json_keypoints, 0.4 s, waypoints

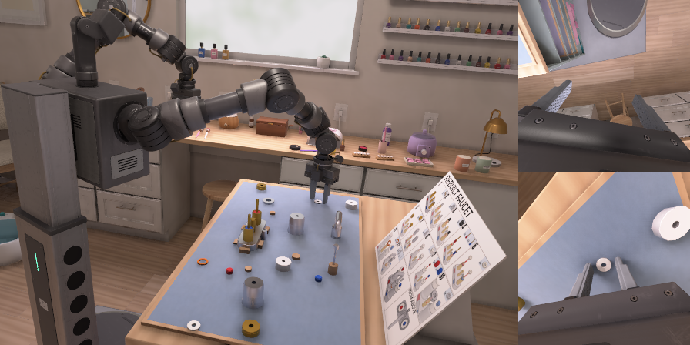R 530 -593 26, 0 0 -100, -5 -100 0, 40. L 457 -20 218, 0 0 -100, 0 100 0, 110. Base. Camera -686 -1142 619, 78 52 -36, 57 -82 6
{"right": {"points": [530.7, -592.8, 146.2, 531.6, -563.1, 26.1, 528.8, -622.9, 26.2]}, "left": {"points": [456.9, -20.5, 338.5, 456.8, 44.6, 218.5, 456.8, -85.4, 218.4]}, "base": [0.0, 0.0, 0.000]}

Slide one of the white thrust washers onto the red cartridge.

{"right": {"points": [529.9, -591.8, 141.9, 531.0, -562.1, 21.9, 528.2, -622.0, 22.0]}, "left": {"points": [456.5, -20.2, 338.7, 456.3, 44.8, 218.7, 456.4, -85.2, 218.6]}}
